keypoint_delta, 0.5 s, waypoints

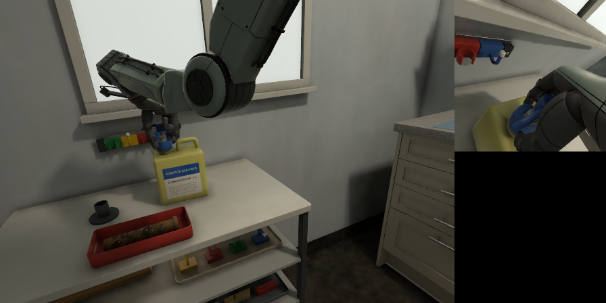R -231 199 728, 0 100 0, 55 0 84, 48, tips 20 22 149, 31 89 150, 8 89 150, -14 51 68. Camera 414, -3 33 94, 100 8 0

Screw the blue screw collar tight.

R500500501512499485489499513t499496500i500505500m500505500r500499500
